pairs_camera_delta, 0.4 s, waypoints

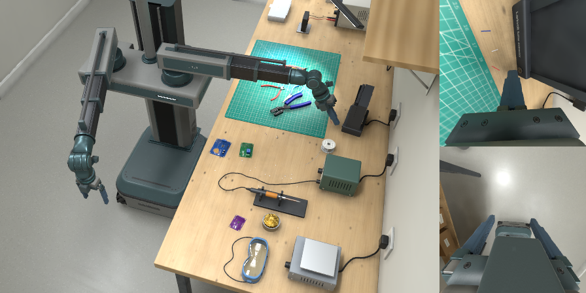R -492 206 1675, 1 64 77, -95 -22 20, 80. L 517 -108 1865, 52 72 46, 73 -9 -68, 0. Camera 1399, -1 -64 -77

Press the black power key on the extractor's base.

R: position x=+0 y=+0 z=+0 rotation rx=+0.0 ry=+0.0 rz=+0.0 | L: position x=+5 y=+3 z=-3 rotation rx=+0.1 ry=+0.3 rz=-0.3 grip=+1
